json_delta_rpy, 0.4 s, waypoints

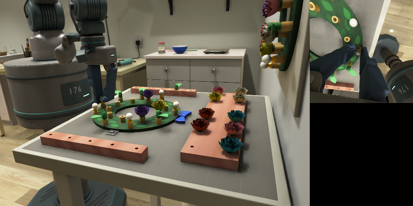R 457 -160 835, 0 0 -100, -100 -7 0, 18. Camera 942 -617 1024, -52 80 -31, 84 53 -5

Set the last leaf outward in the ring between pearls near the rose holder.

{"arm": {"position": {"x": -0.9, "y": -0.1, "z": 3.7}, "rotation": {"roll": 0.0, "pitch": 0.2, "yaw": 0.0}, "grip": 0.32}}
